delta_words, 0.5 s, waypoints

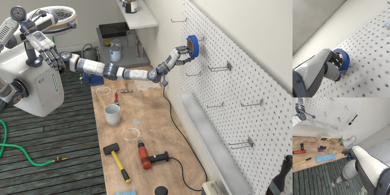R -422 621 1092, 0 100 0, 85 0 -53, 96, tips 15 -12 123, 21 106 124, 4 106 125, -13 107 122, -28 104 102. L 214 726 1317, 97 1 24, -1 100 1, 12, tips 15 -29 124, 22 -60 125, 4 -52 125, -13 -53 121, -27 -59 110. Camera 1481, -2 60 80, 100 3 0

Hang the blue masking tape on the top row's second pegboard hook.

R right 0 L down 6 close 12t495461481i499519492m501508495r502505498l497504499
